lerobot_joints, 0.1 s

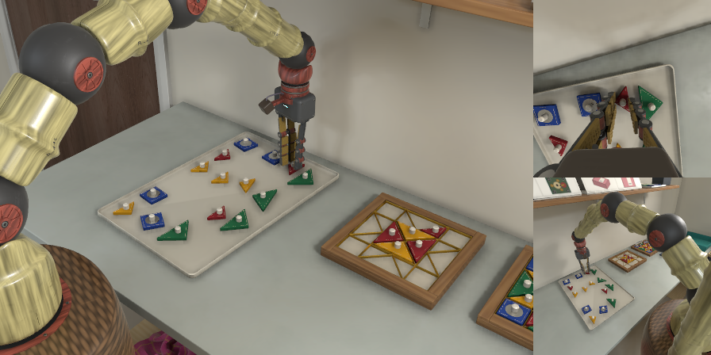R joints -16 50 18 58 0 53 15, 761 211 34, 1 0 -100, 2 -100 0, 24. Torso joints 166. Base. Camera -62 -757 832, 51 66 -56, 80 -61 1
{"j1.pos": -16.2, "j2.pos": 49.8, "j3.pos": 18.1, "j4.pos": 58.0, "j5.pos": -0.3, "j6.pos": 53.4, "j7.pos": 15.4, "grip.pos": 18, "t1.pos": 165.8, "forward.pos": 0.0, "left.pos": 0.0, "turn_left.pos": 0.0}

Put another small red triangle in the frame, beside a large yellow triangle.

{"j1.pos": -16.2, "j2.pos": 49.9, "j3.pos": 18.1, "j4.pos": 57.9, "j5.pos": -0.3, "j6.pos": 53.5, "j7.pos": 15.4, "grip.pos": 6, "t1.pos": 165.8, "forward.pos": 0.3, "left.pos": -0.1, "turn_left.pos": 0.0}
